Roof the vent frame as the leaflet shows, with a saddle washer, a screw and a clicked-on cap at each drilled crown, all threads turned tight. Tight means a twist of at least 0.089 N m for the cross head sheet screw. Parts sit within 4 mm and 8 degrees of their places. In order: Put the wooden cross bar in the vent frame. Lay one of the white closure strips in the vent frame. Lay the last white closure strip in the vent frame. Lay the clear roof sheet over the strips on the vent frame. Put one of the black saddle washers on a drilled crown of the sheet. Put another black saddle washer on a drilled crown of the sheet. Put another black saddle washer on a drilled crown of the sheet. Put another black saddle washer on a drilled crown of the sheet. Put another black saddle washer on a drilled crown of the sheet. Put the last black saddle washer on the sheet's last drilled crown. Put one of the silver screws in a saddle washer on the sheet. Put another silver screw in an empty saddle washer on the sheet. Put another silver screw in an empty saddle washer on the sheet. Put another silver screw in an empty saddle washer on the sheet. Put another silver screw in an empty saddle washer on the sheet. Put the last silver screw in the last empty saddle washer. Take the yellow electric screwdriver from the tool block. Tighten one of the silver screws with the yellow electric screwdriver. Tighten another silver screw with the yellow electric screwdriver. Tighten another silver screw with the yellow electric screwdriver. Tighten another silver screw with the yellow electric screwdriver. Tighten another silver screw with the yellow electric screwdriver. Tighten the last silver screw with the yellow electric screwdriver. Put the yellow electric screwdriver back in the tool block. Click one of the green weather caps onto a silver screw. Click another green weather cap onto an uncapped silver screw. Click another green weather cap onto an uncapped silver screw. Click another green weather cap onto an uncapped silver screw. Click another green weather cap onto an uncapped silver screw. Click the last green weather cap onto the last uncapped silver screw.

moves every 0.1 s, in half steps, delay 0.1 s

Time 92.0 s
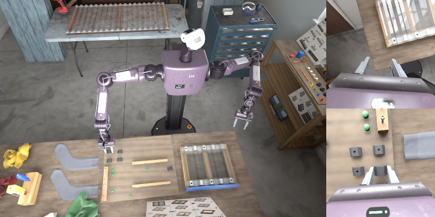C555 R407841391502596474401499490037e410732472 L642802423492593464403501526062e667727520

R537434472500514500500
R562460454500522500500
R578486439500528500500e509518440
R585496435501530501500 Le501506499
R584494433500530500500
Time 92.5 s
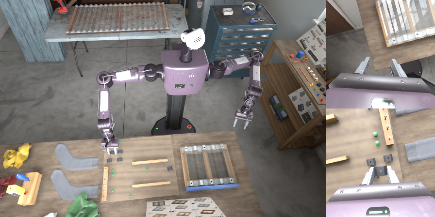C555 R419828382498597474400500506036e411732467 L642802424492593464403501526062e667727520

R584498439500532500500
R584496439500532500500
R583496437500532500500
R583498437499530501500e560514409
R580496440499528501500e563512417
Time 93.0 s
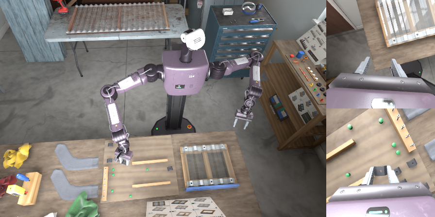C555 R442828363491597476407500536036e421739445 L642802423492593464403501526062e667728520

R570496448500526500500
R550498464500520500500
R530496479499512501500
R512498492
hold
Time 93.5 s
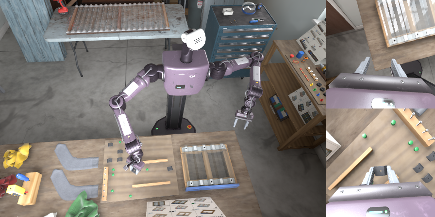C555 R459827351485597479416499554036e435742429 L643802423491593464403501526062e667727520

R499500501499500499500
hold
B500500501
B500501507
B501504518
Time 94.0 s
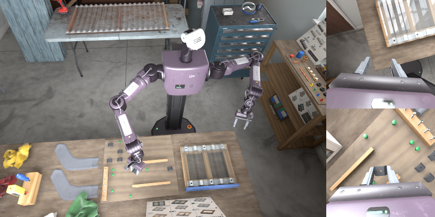C555 R459827350485596478416500555036e435742429 L643802424492593464403501526062e667727520

B502506531
B503509543
B504511554
B504513562
B504513568
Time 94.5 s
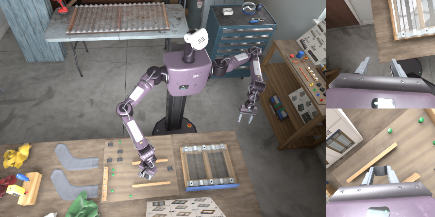C555 R489828339489596476409500541036e456742410 L659802440497593463401501510062e667727542

R499496504 B504514572
R499496504500500500500 B504515575
R497498503 B504515575
B504515572
B504514567
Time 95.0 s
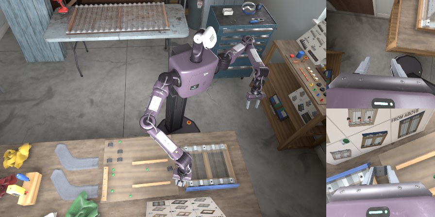C555 R539827331495596474401499517036e486742393 L679802471507593463401501485062e662727569

B503512560
B503510552
B502508541
B502505529
B501503515
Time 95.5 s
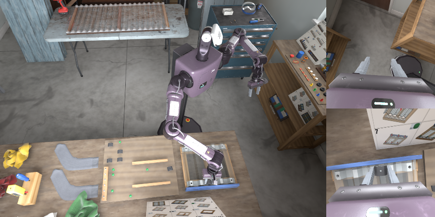C555 R583827334501596474400499495036e518742383 L690802501514593465407501464062e652727593

hold
hold
hold
hold
hold
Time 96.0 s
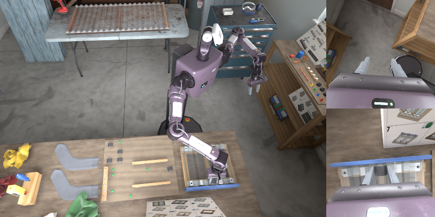C555 R588827335502596474400500493036e522742383 L690802504515593466408501462062e651727596

R500504503
R501510501
R501514501
R501512501501498499500
hold
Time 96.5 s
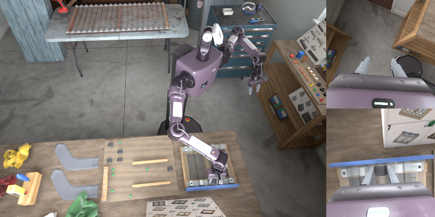C555 R589829335501597474400499493036e523743383 L690802504515593466408501462062e651727596

hold
R499498501
hold
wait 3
R496500502
hold
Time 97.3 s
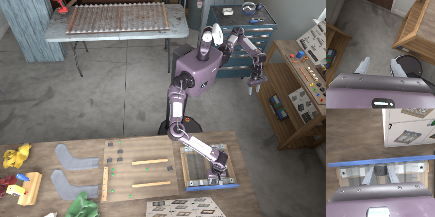C555 R589830335502597474400500492036e523743383 L690802504515593466408501462062e651727596

hold
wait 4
R497506506
R496514510
R496518510
R497518509
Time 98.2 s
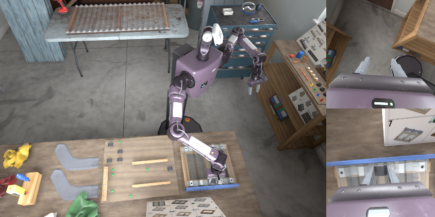C555 R589833336502597474400500492036e523744383 L690802504515593466408501462062e651727596

R497516506
R497514503499500499510
R499514501500500500506
R499512501
R499506501
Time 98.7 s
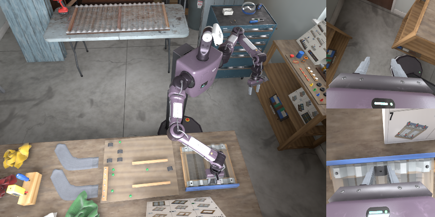C555 R589837337502597474400500492037e523746384 L690802504515593466408501462062e651727596

hold
hold
hold
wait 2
R497486500
R497472500499498499494
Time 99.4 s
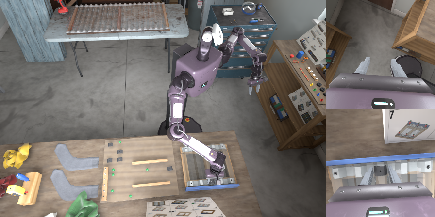C555 R589838337502597474400500492042e523746384 L690802504515593466408501462062e651727596

R496460502
R490458505500496500500
R476470508500484500500
R462488514500470500500
R451498517500464500500
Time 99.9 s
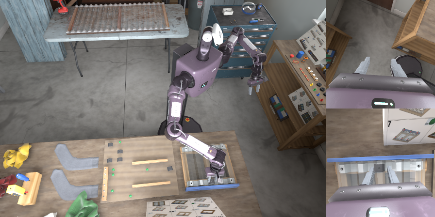C555 R585829338505596474402500482036e514742384 L690802504515593466408501462062e651727596

R451500520500464500500
R451500520500464500500
R453500519500464500500
R453500519501464499500
R453498519501466499500
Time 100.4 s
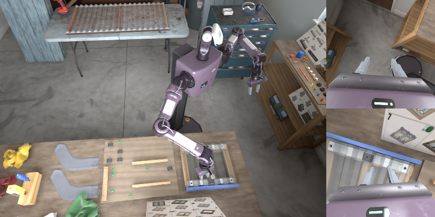C555 R574829343512596477412500453036e500739387 L690802504515593466408501462062e651727596

R451498517500466500500
R450500519500464500500
R451500520500464500500
R453498519500464500500
R453498519500464500500
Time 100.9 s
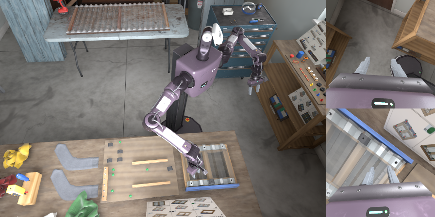C555 R559829348520596483435500424036e484734395 L690802504515593466408501462062e651727595

R451500520500464500500
R450500522500464500500
R450498519500464500500
R450498519500464500500
R451498520500464500500
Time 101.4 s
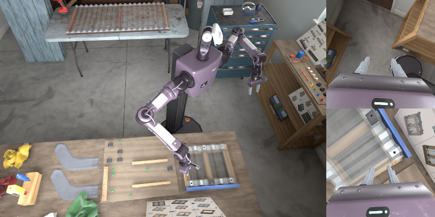C555 R547829352524596490462500408036e477731401 L690802504515593466408501462062e651727595

R451498520500466500500
R451498520500466500500
R451500520500464500500
R451500520500464500500
R453502519500464500500
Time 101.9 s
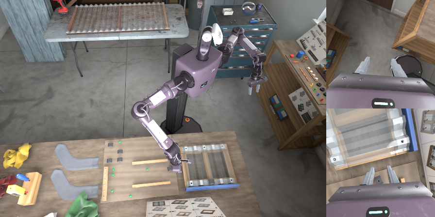C555 R534829358526596499495500400036e471727407 L690802504515593466408501462062e651727595

R455506519500466500500
R462512517501466501500
R468518514501470501500
R474530511500482500500
R479538508
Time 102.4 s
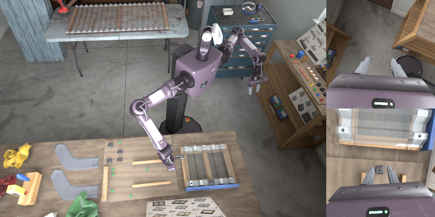C555 R523832362525597508527501404036e469725409 L690802504515593466408501462062e651727595

R489536506
R496528504
R497516503
hold
hold
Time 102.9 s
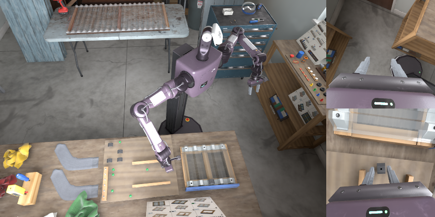C555 R520840363525596508529500404036e471727407 L690802504515593466408501462062e651727595

hold
hold
R500504500500506500500
R500512500500512500500
R499516501
R500516503
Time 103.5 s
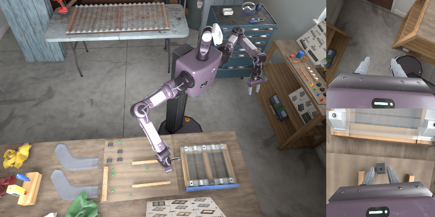C555 R520842363525597507525501403036e471727407 L690802504515593466408501462062e651727595

R500516503
R499514501
hold
hold
R500498503500500500463
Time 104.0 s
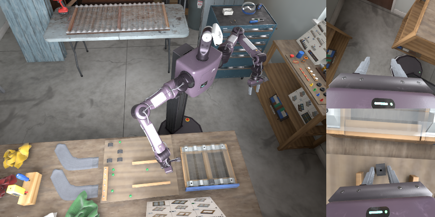C555 R520846363525597507524501403036e472728406 L690802504515593466408501462062e651727595

hold
hold
hold
hold
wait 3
R499488501
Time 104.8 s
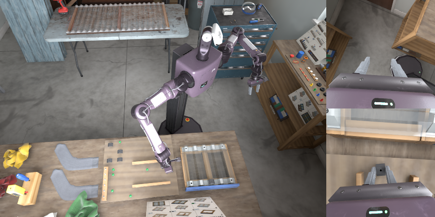C555 R520846363525597507524501403027e472728406 L690802504515593466408501462062e651727595

R499472501
R499454501
R503440503
R524436512500502500500
R549440521
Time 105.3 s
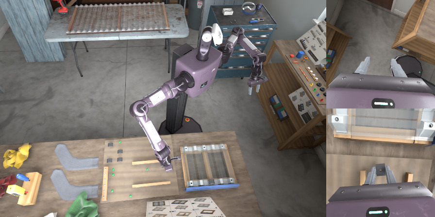C555 R520837363525597507524500403027e469725409 L690802504515593466408501462062e651727595

R572464528500502500500
R589488536500504500500
R596500540500504500500
R596500540500504500500
R595498539500504500500
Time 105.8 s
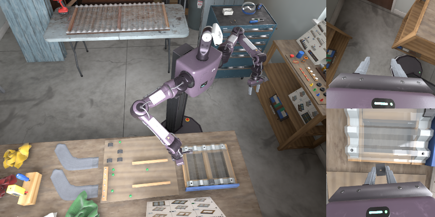C555 R540829371525597506521500402027e471726407 L690802504515593466408501462062e651727595

R593498540501504499500
R596498540500504497500
R595500539499504499500
R595500539500506500500e562534457
R595498539
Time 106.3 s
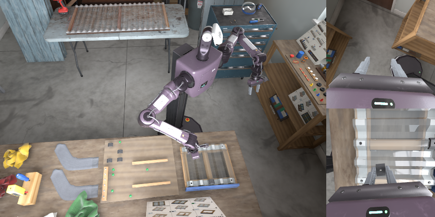C555 R570829382526596505516500401027e486737395 L690802504515593466408501462062e651728595

R595498539500504500500
R593500540500504500500
R595500539499504499500
R595498539499504499500
R593498538500506500500
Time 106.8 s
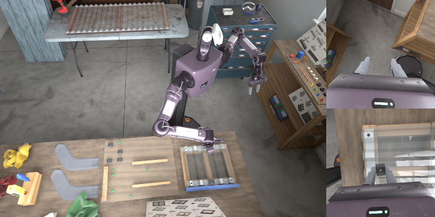C555 R594829392526596504513500401027e503744387 L690802504515593466408501462062e651728595

R593498538e601520488
R586498536500504500500e596514494
R575500531e585512500
R552500524499502499500
R530498514499502499500
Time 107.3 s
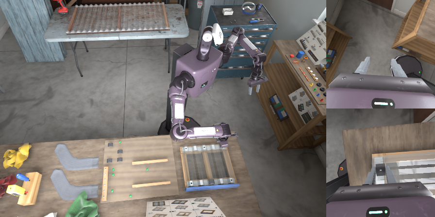C555 R618829402526597503509501400027e529750385 L691802504515593466408501462062e651727596

R513498507
hold
hold
hold
hold
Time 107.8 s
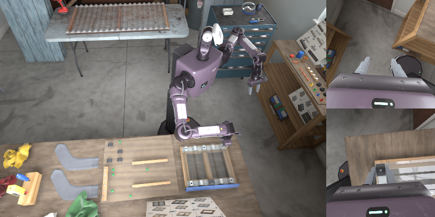C555 R623829404526597502508500400027e534751385 L690802504515593466408501462062e651728596

hold
R496498499
hold
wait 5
R490506499
R483514498500502500500
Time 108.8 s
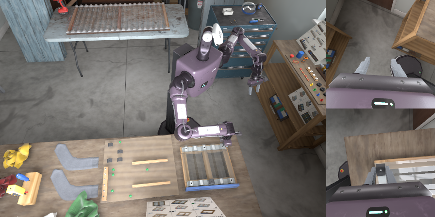C555 R623829403526597502508500400027e533751385 L690802504515593466408501462062e651728596

R480518498
R482520499
R487518499
R496516499501500499510
R497514500500502500506
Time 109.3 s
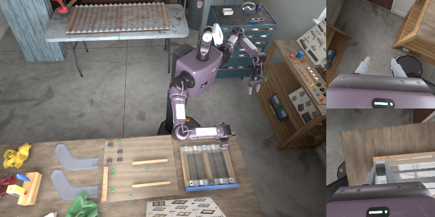C555 R619834403526597502507500400027e530752385 L690802504515593466408501462062e651728596

R497512500
R497506500
hold
hold
hold
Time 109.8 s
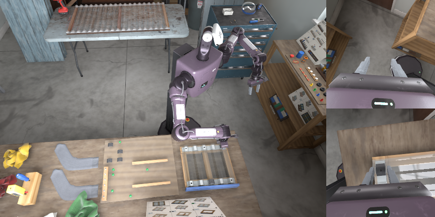C555 R619836403526597502506500400033e530754386 L690802504515593466408501462062e651728596

hold
hold
R497486500
R494472500500498500513
R473466500500494500500
R446466499499488501500
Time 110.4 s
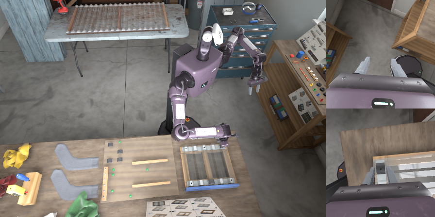C555 R617832403526597502508500400033e528752385 L691802504515593466408501462062e651728596

R419478496497484500500
R399492494499480501500
R389500496497476503500
R391500497497476503500
R394500497497476503500
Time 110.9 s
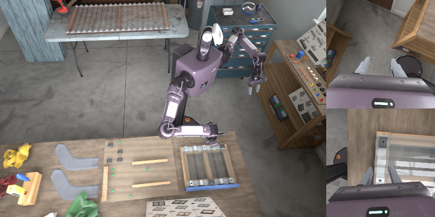C555 R594829402524597504525498403046e509747386 L690802504515593466408501462062e651728596

R392502496497478503500
R392500496497478503500
R392500496497476503500
R394500494497476503500
R392500496497478503500
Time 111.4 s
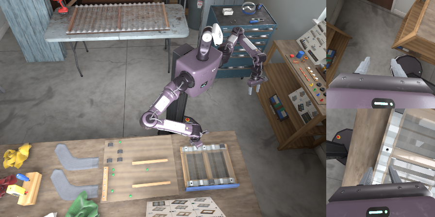C555 R565829400520598506546496411046e483736396 L690802504515593466408501462062e651728595

R392500496497478503500
R394500497497476503500
R394500497497476503500e450452566
R394500494496478502500
R394498494496478502500
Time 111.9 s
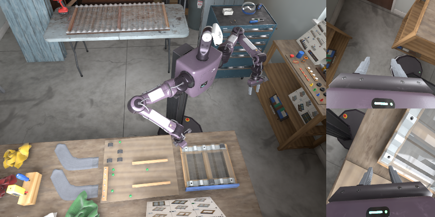C555 R535829399516598507564495424046e467722413 L690802504515593466408501462062e651728595

R394500497496476504500
R394500497496476504500
R392500496497478503500e486464550
R392498496497478503500e490468546
R394500494496476502500e496468537
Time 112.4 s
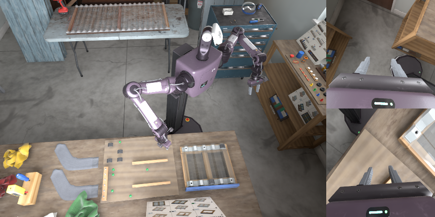C555 R503829397512599507581495441046e460708432 L690802504515593466408501462062e651727595

R392500496497476503500e500470530
R392500496497478503500
R394498497496478504500
R394498500496476504500
R393500504496476502500
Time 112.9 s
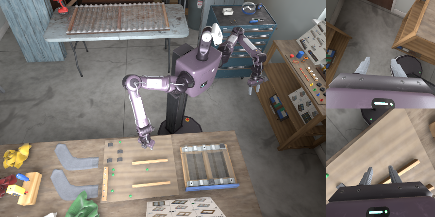C555 R477829396508600506591495459046e460702437 L690802504515593466408501462062e651728595

R393500507496478502500
R394500508496478504500e502494504
R394500514496476504500e500498503
R396498515496476502500
R395498519497478503500
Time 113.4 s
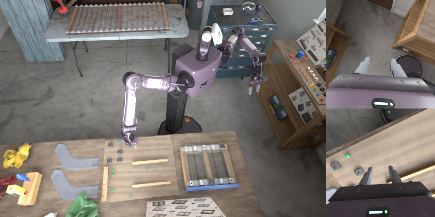C555 R448829398504600504598496480046e461699438 L690802504515593466408501462062e651728595

R396500524497478503500
R398500525496478504500
R399498526496478504500
R401500528497478503500e490528499
R412510525496480502500e487538499
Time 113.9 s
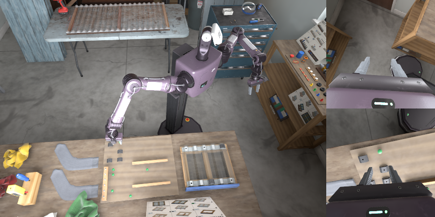C555 R416829405501600502600499504046e460703435 L690802504515593466408501462062e651728595

R430524520496482502500
R452534513497488503500
R473540508
R489538503
R497530500e493532502
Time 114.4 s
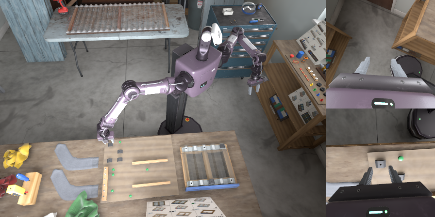C555 R405838408500600500599500513046e458713434 L690802504515593466408501462062e651728595

R500516503e495516509
hold
hold
hold
hold
hold
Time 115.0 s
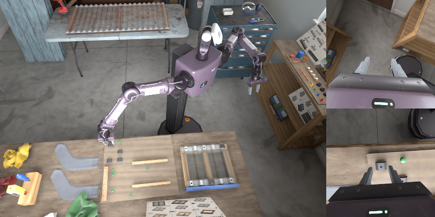C555 R405841408500600500599500513046e457718434 L690802504515593466408501462062e651727595

R501498501
hold
R501498501
hold
R501498501
hold
R501502501500502500500
R501510501500506500500e496512510
R501518499500506500500e491526524
R500522500e488538530
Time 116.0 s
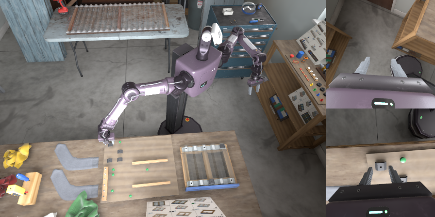C555 R405842408500600500599500511046e456718435 L690802504515593466408501462062e651727595

R501522501e490536526
R500518503e495536520
R501512501e495524512
R501506501e499512504
hold
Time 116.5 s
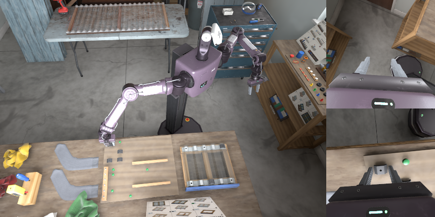C555 R405847408500600500600500509046e454728441 L690802504515593466408501462062e651728595

hold
R501498501500500500460
R501498501500500500460
R500498500500500500460
hold
R501500501500500500460
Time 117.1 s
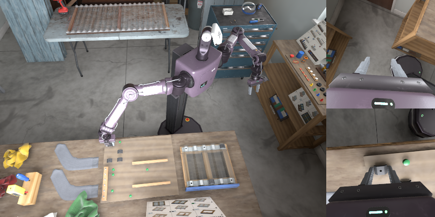C555 R405848408500600500600500509037e454728441 L690802504515593466408501462062e651728595

hold
hold
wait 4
R500486500
R500472500
R501452501
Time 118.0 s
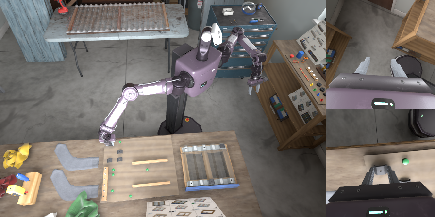C555 R405845408500600500600500509037e454726442 L690802504515593466408501462062e651728595

R504438501
R523428496
R546430488
R573456480e504458528
R594486472
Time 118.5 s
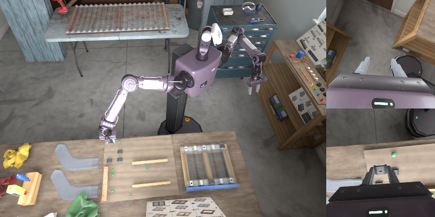C555 R412829406499600500600501509037e455712446 L690802504515593466408501462062e651728595

R602500469
R601500471
R602500475
R603500481e499500507
R604500485500502500500e497506509
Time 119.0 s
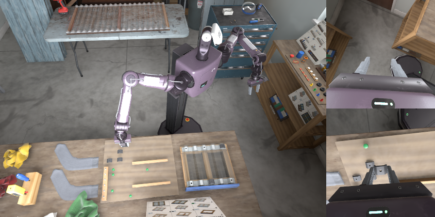C555 R442829398499600500600501509037e456708451 L690802504515593466408501462062e651727595

R604498488
R604500493
R605500499
R606500503e498512487
R605500507e497516486
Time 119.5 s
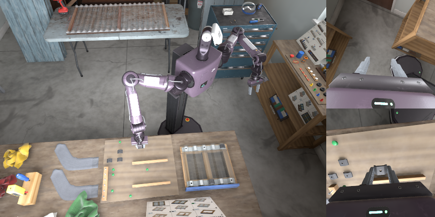C555 R472829396499600500600501509037e456709449 L690802504515593466408501462062e651728595

R604498509e499516475
R604500509e500518465
R605500507e504522452
R604500509e508526442
R604500509e512530434
